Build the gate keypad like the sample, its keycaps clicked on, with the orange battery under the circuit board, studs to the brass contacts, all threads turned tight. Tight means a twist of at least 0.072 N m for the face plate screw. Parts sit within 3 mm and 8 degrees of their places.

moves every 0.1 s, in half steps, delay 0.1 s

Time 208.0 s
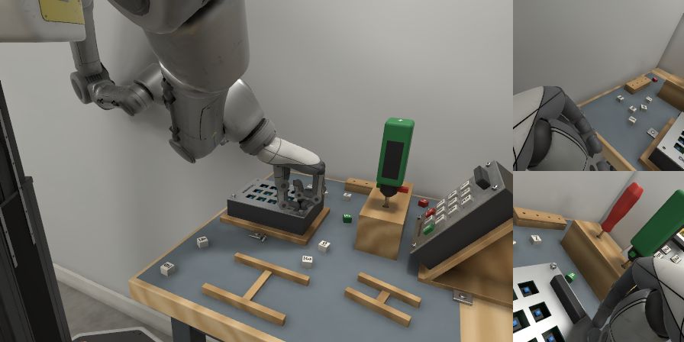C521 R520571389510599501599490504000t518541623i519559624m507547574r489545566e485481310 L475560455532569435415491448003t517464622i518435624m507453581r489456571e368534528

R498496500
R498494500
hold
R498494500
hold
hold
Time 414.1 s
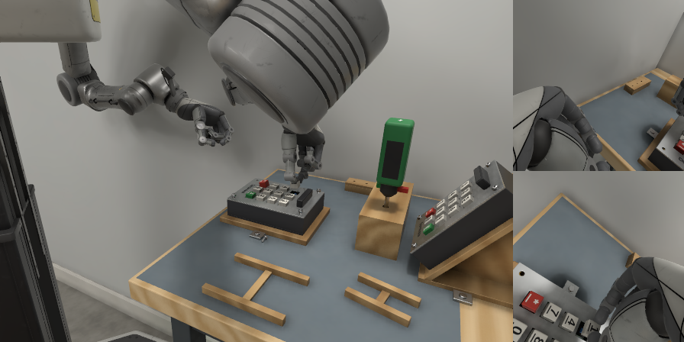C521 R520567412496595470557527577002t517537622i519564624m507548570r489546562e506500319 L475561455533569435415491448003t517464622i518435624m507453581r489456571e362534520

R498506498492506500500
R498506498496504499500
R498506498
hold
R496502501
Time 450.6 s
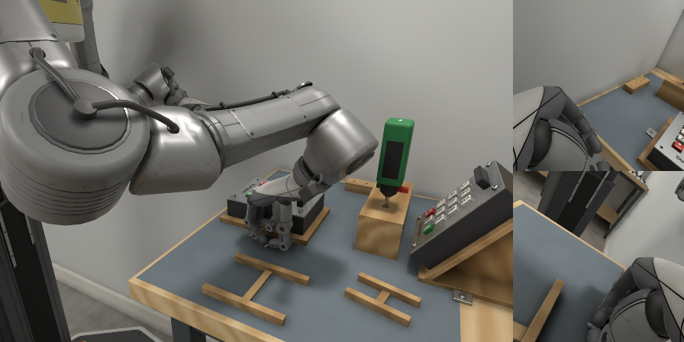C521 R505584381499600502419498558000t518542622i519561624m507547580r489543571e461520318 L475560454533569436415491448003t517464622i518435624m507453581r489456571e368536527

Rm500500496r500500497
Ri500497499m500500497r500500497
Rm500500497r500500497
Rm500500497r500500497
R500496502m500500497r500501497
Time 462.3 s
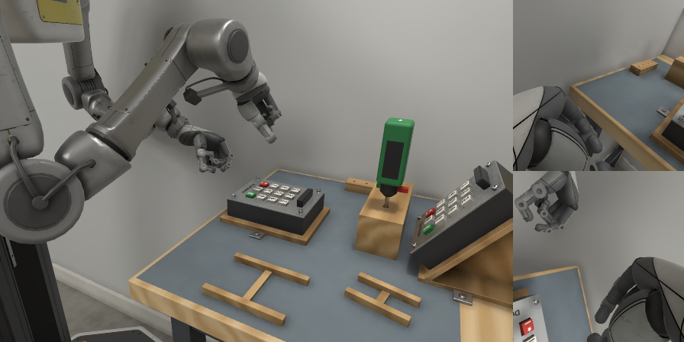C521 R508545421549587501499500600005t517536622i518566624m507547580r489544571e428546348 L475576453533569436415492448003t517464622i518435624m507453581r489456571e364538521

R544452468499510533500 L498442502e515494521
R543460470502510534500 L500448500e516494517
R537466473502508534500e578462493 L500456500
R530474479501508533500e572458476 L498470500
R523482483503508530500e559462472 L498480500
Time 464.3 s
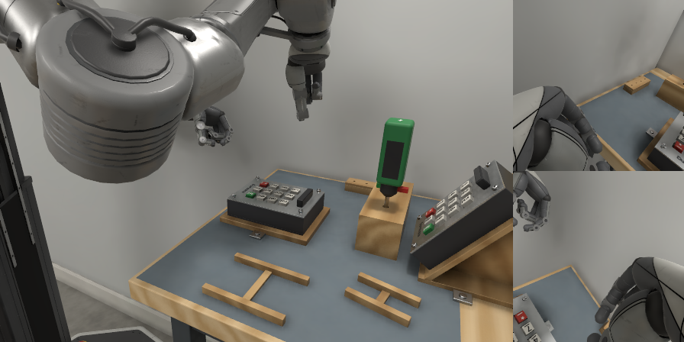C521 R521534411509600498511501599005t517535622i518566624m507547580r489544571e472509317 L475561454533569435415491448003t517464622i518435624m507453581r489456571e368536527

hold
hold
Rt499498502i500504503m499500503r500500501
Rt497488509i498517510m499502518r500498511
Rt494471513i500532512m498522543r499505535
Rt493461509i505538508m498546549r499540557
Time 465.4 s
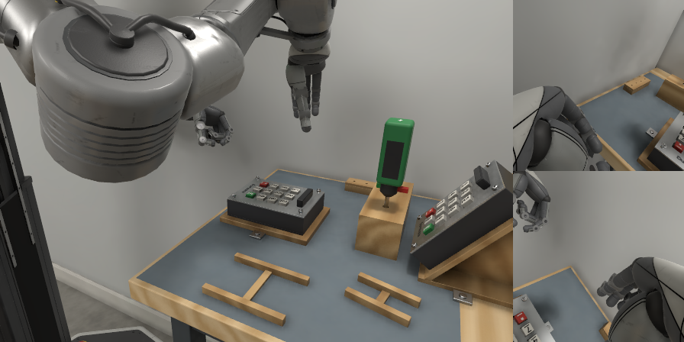C521 R520534411509600499510500599104t509490633i525612635m506609635r489608632e472509316 L475561454533569435415491448003t517464622i518435624m507453581r489456571e368536527

R503484495500502500500t501505501i500496501m500491500r500498499
R514464489500506502500t501508500i500492500m500487500r500492500
R538448475501512504500t502510500i500491500m500488500r500490500
R564444457501520506500t502511500i500490500m500489500r500489500
R585452442501528506500t502511500i500490500m500495500r500489500
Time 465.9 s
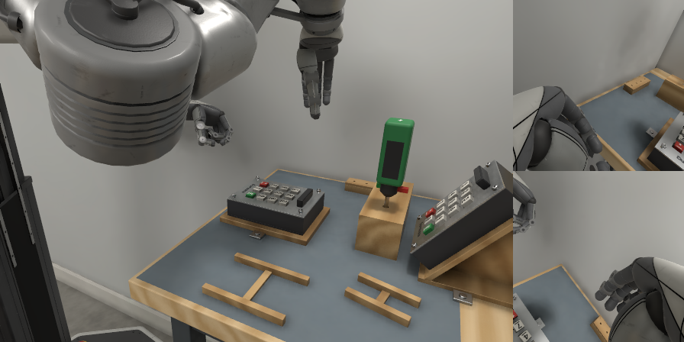C521 R526526408507600499517500599083t510500634i525603635m506597635r489602631e474505315 L475561454533569435415491448003t517464622i518435624m507453581r489456571e368536527

R596464436501532506500t502510500i500489500m500495500r500495500
R596480436501530506500t501505500i500496500r500495500
R591494439501526504500t501504500i500496500r500496500
R569508452500518502500
R544520468500512500500t500510500i500494500m500498500
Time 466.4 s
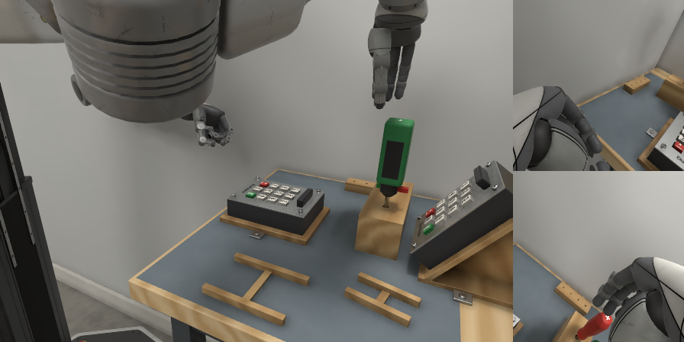C521 R551520391500600500542501591064t512511634i525592636m506590635r489591631e479496314 L475561454533569436415491448003t517464622i518435624m507453581r489456571e368536527

R519518484t500501500i500499500m500499500
R503506495500502498500t500499500
R498498500i500501500
hold
hold
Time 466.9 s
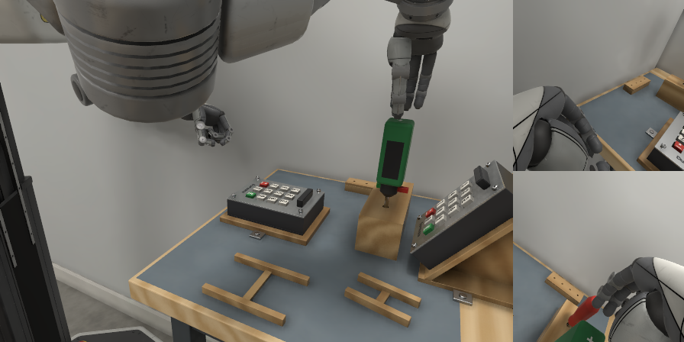C521 R556523388500600500545500589061t512513634i525590636m506589635r489590631e480496314 L475561454533569435415491448003t517464622i518435624m507453581r489456571e368536527

hold
hold
R497498503
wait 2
R496516501500506500500
R496536499500510500500
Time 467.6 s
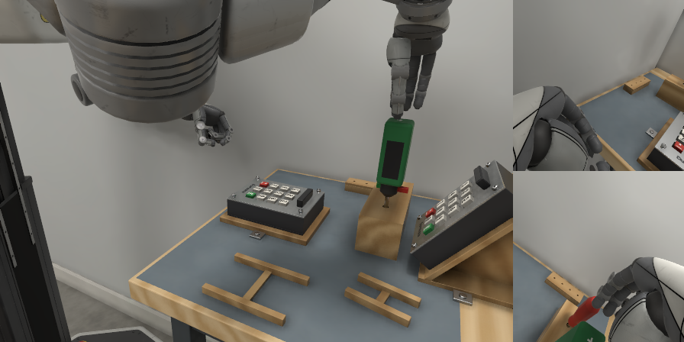C521 R556523388500600500545500589061t512513634i525590636m506589635r489590631e480496314 L475561454533569435415491448003t517464622i518435624m507453581r489456571e368536527

R496552499502508500500
R496560501
R498558500
R498548500
R496528501
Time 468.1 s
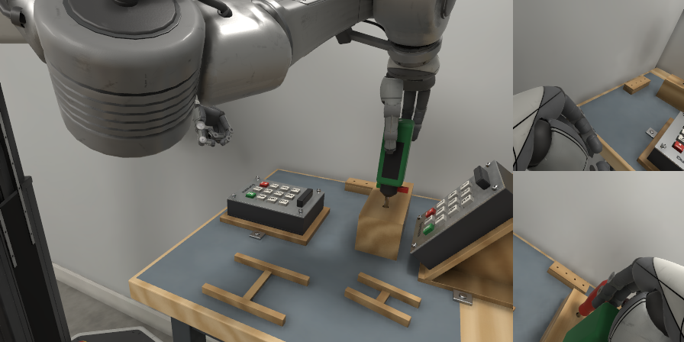C521 R556538388500600501550500587061t512513634i525590636m506589635r489590631e476503315 L475561454533569436415491448003t517464622i518435624m507453581r489456571e368536527

hold
hold
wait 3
Rt501504500i500497500m500497500r500497500
Rt501505500i500495500m500495500r500495500
R498498500r500495500
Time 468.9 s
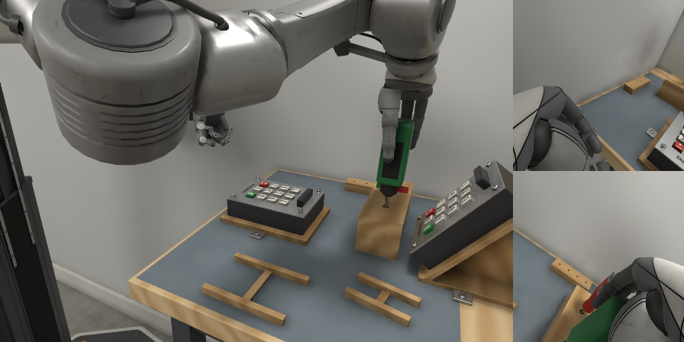C521 R555541388500600501550500587060t512513634i525589636m506589635r489590631e475505315 L475561454533569435415491448003t517464622i518435624m507453581r489456571e368536527

Rt501504500i500495500m500495500r500495500
Rt501504500i500495500m500495500r500495500
Ri500495500r500495500
Rt500503500i500494499m500496500r500495500
Rt500503501i500494500m500496501r500495500
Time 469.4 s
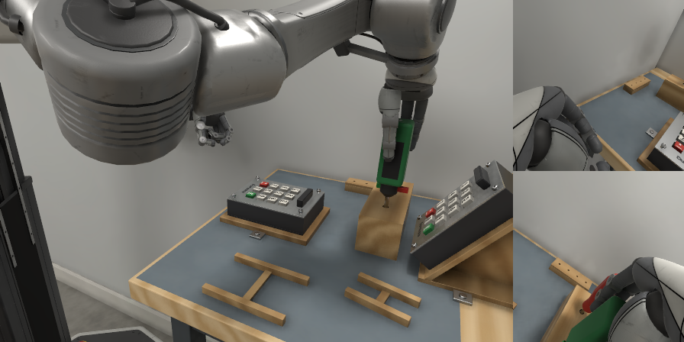C521 R555541388500600501550500587045t514520634i525581636m506581635r489582631e475505315 L475561454533569435415491448003t517464622i518435624m507453581r489456571e368536527

Rt500503500i500495500m500496500r500495500
Rt500499500i500496500m500495500r500495500
Rt500501500i500499500m500499500r500494500
Rt502518497i499492498m500496499r500498499
Rt504536490i498484495m500493497r500496499
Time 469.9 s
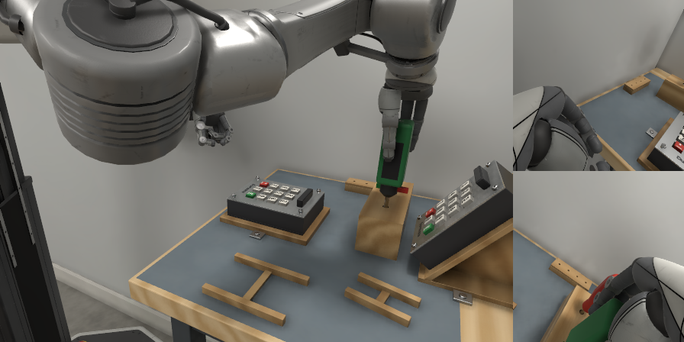C521 R555541388500600501550500587040t513519634i525575635m506576635r489575632e475505315 L475561454533569435415491448003t517464622i518435624m507453581r489456571e368536527

Rt504537488i498482494m500491496r500495499
R498486500t503533490i499483495m500490497r500496499
R498462500t503532490i499482495m500489497r500495499
R498440500t503535489i498480495r500494498
R496426501t504539486i497478493m500487496
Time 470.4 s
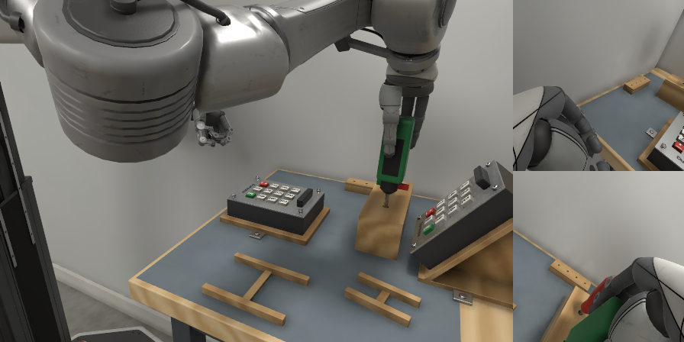C521 R556536388500600501550500587036t514523634i525575635m506576635r489576632e476502314 L475561454532569435415491448003t517464622i518435624m507453581r489456571e368536527

R491422506500498500500t505543483i497476492m500486495r500493498
R480422513498494500500t505544483
R457436530498484500500t505543483i498475492
R427454551500474500500t505543483m499486495
R406470564500466500500t505543483
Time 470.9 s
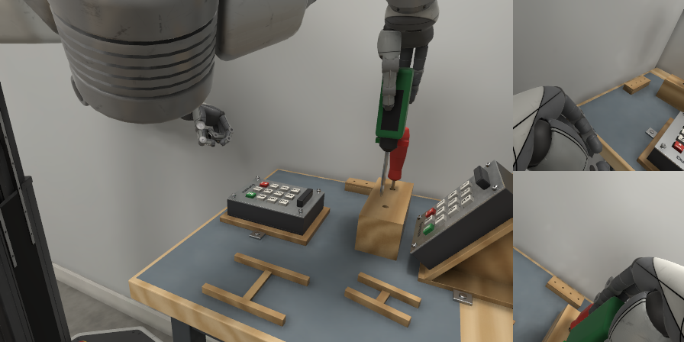C521 R551519391500600500545500589036t514523634i524575635m507576635r488575631e479496313 L475561454532569435415491448003t517464622i518435624m507453581r489456571e368536527

R398482568500458500500t504543483
R397490570500454502500t504543483
R399498572500452502500t504543483
R399506572500452502500t504543483e512520536
R399512570500454502500t504543483
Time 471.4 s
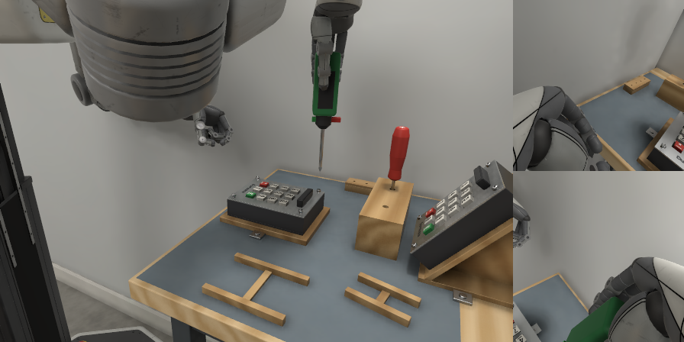C521 R525515409501600500508500600036t514524634i524575636m506576635r488575631e481497316 L475561454533569435415491448003t517464622i518435624m507453581r489456571e368536527

R400518567500458502500t504543483
R405526562500464502500t504543483
R423534552500472502500t504543483
R450536534500482502500t504543483
R475528516502490500500t504543483
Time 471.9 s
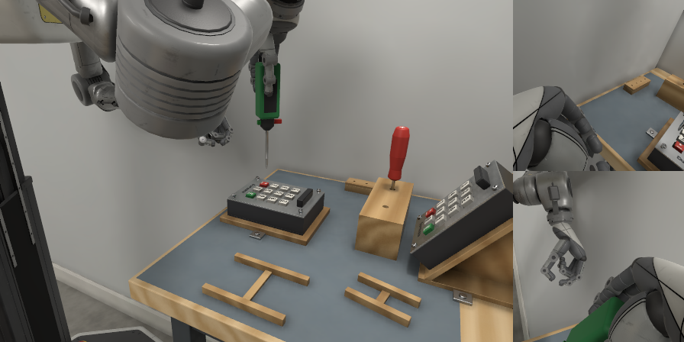C521 R501522425500600499473501596036t514523634i524575636m506576635r488575631e483503327 L475561454533569435415491448003t517464622i518435624m507453581r489456571e368536527

R491512504502496500500t504543483
Rt504543483
Rt504543483
Rt504543483
R496498499t503543483
R494500499t503543483
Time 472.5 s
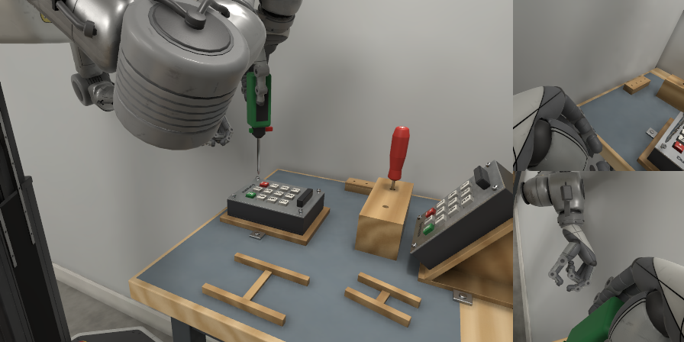C521 R498526428500600500469500595036t514523634i524575636m506576635r488575631e482506328 L475561454533569435415491448003t517464622i518435624m507453581r489456571e368536527

R494504499t503543483
R496508499t503543483
R498508498t503543483
R498508498t503543483
R498510498t503543483
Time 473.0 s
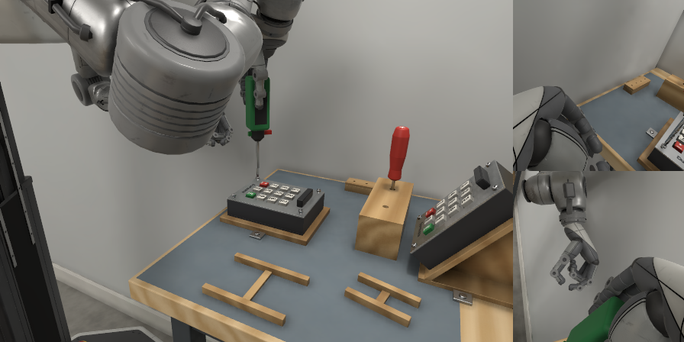C521 R498528428500600500469500595036t514524634i524575636m506576635r488575631e481507328 L475561454533569435415491448003t517464622i518435624m507453581r489456571e368536527

Rt503543483
R500510500t503543483
R500512500t503543483
Rt503543483
Rt503543483
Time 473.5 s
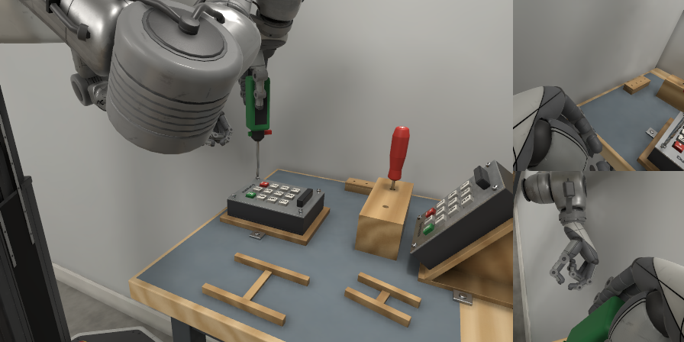C521 R498528428501600500469500595036t514524634i524575636m506576635r488575631e481507328 L475561454533569435415491448003t517464622i518435624m507453581r489456571e368536527

Rt503543483r501494498
Rt502543483
Rt502543483
Rt502543483
Rt502543483r500494499
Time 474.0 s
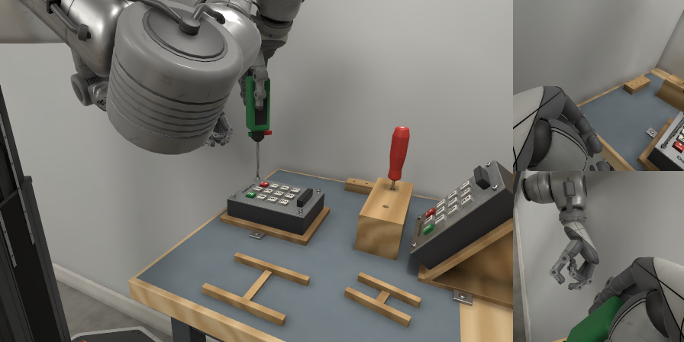C521 R498528428501600500469500595036t514524634i525575636m506576635r489576631e481507328 L475561454533569435415491448003t517464622i518435624m507453581r489456571e368536527

Rt502543483
Rt502543483
Rt502543483
Rt502543483i498475491
R498510498t502543483
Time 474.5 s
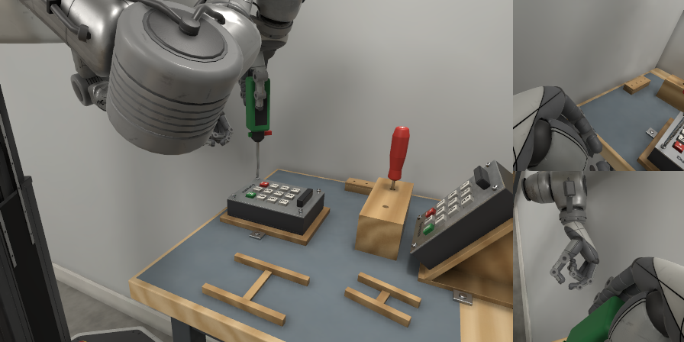C521 R498529428500600500469500595036t514524634i525575636m506576635r489576631e481507328 L475561454533569435415491448003t517464622i518435624m507453581r489456571e368536527

Rt502543483
Rt502543483
Rt502543483i497476492
R498510498t502543483
Rt502543483
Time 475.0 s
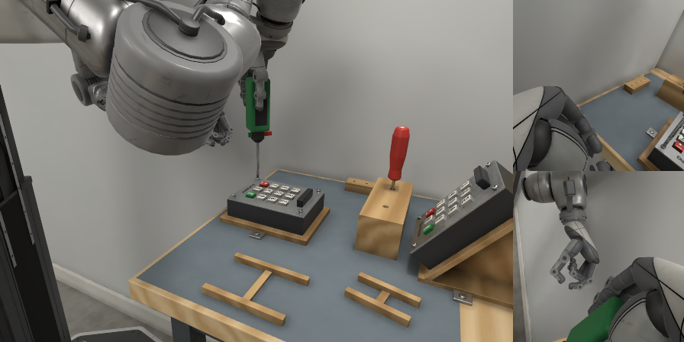C521 R498529428501600500469500595036t514523634i525575635m506576635r489576631e480507328 L475561454533569435415491448003t517464622i518435624m507453581r489456571e368536527

Rt502543483
Rt502543483
R498510498t502543483
Rt502543483
Rt501543483
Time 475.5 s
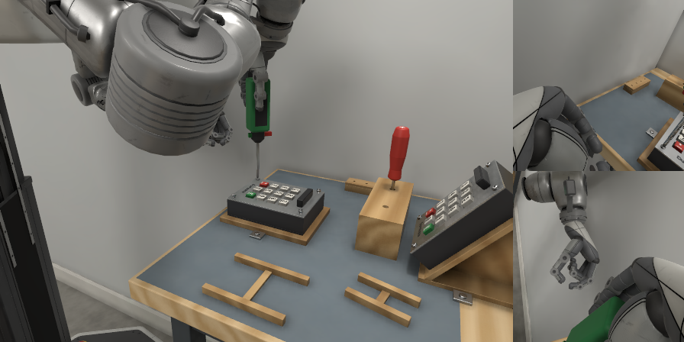C521 R498529428501600500469500595036t514523634i524575635m506576635r489576631e480507328 L475561454533569435415491448003t517464622i518435624m507453581r489456571e368536527

Rt501543483
R498510498t501543483
Rt501543483
Rt501543483
Rt501543483
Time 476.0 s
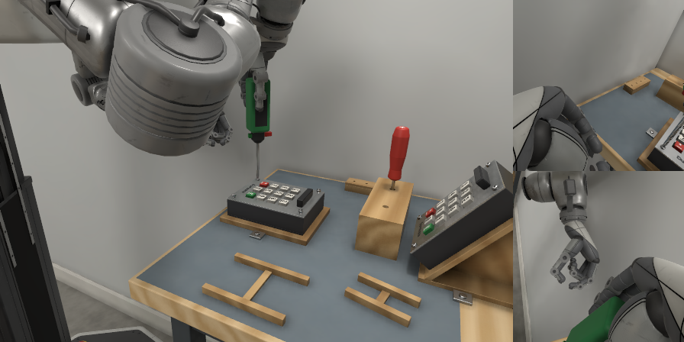C521 R498529428501600500469500595036t514523634i524575635m506576635r489576631e480507328 L475560454533569435415491448003t517464622i518435624m507453581r489456571e368536527

Rt501543483
Rt501543483
Rt501543483
Rt501543483
Rt501543483r501493498
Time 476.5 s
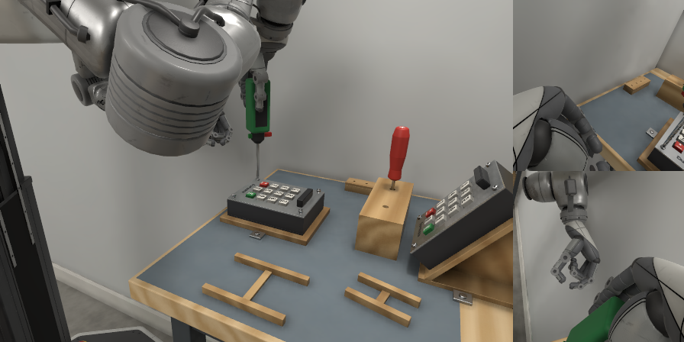C521 R498529428500600500468500595036t514523634i524574635m506576635r489576631e480507328 L475560454533569435415491448003t517464622i518435624m507453581r489456571e368536527

R497508497t501543483
Rt501543483i498477492
Rt501543483r500493498
Rt501543483
Rt501543483
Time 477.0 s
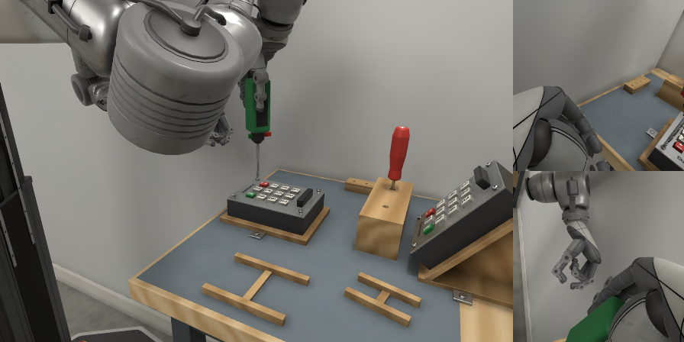C521 R498529428501600500467500594036t514523634i526574635m507576635r490576631e481507328 L475561454533569435415491448003t517464622i518435624m507453581r489456571e368536527

Rt501543483
Rt501543483r500494499
R498508498t501543483
Rt501543483
Rt501543483
R498502498t501543483
R498498498500502502500t501543483
R498496498500490500500t501543483r500493498
R497492497500480500500t501543483
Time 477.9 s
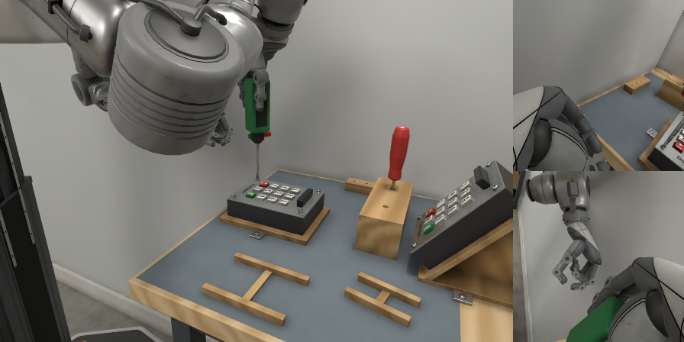C521 R498529428500600500465500594036t514523634i526574635m507576635r489576631e481507328 L475561454532569435415491448003t517464622i518435624m507453581r489456571e368536527

R497478495500486500500t501543483
R491462488500496500500t501543483
R476462458t501543483e491488467
R462470429t501543483
R452486414t501543483r500494499
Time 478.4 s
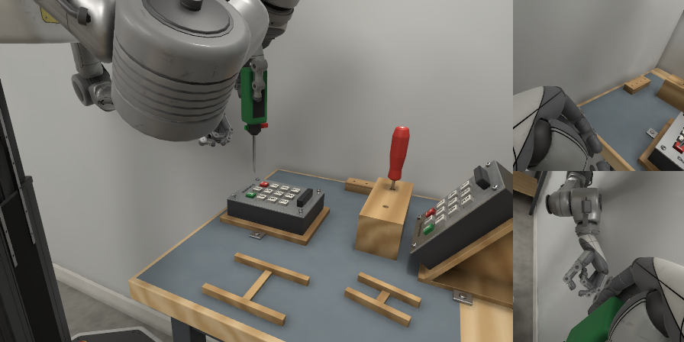C521 R495523422500600500457500590036t514523634i525574635m506575635r489575631e482503325 L475561455532569435415491448003t517464622i518435624m507453581r489456571e368536527

R454502414t501543483
R465516436t501543483
R478522464t501543483
R491516486t501543483
Rt501543483
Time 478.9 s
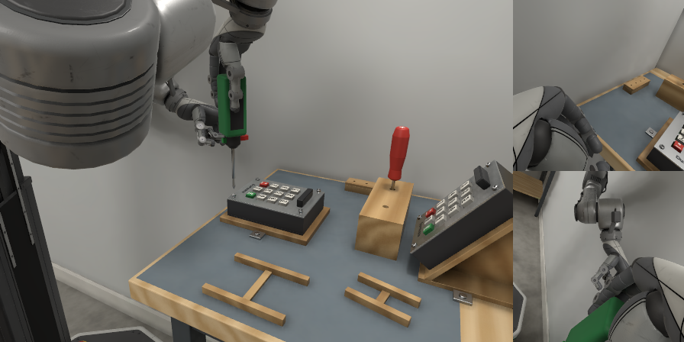C521 R486526405500600500458500591036t514523634i525574635m506575635r489575631e470502307 L475560454533569436415491448003t517464622i518435624m507453581r489456571e368536527

Rt501543483r500493498
Rt501543483
Rt501543483
Rt501543483
Rt501543483r501494498
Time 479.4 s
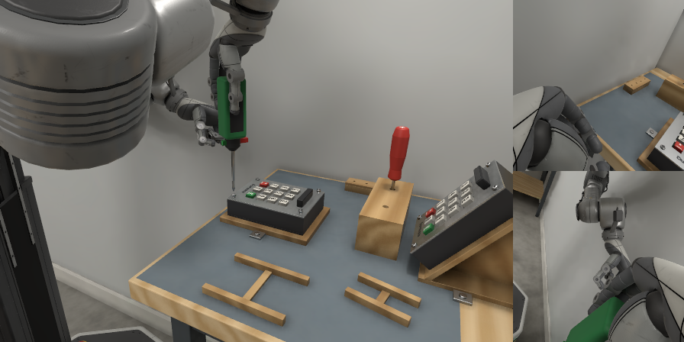C521 R486526405500600500458500591036t514523634i525574635m506575635r489575631e469502307 L475561454533569435415491448003t517464622i518435624m507453581r489456571e368536527

R496498499t501543483
Rt501543483
Rt501543483
R498496500t501543483
Rt501543483
R498498502t501543483
R498500502t501543483
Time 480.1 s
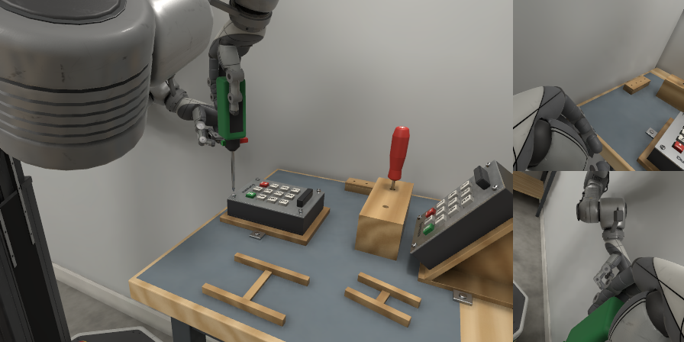C521 R486526405500600500458500591036t514523634i525574635m506575635r489575631e469502307 L475561454533569435415491448003t517464622i518435624m507453581r489456571e368536527

R498504502t501543483
R498508500t501543483
R498510500t501543483
R498508500t501543483
R498508500t501543483r500494499
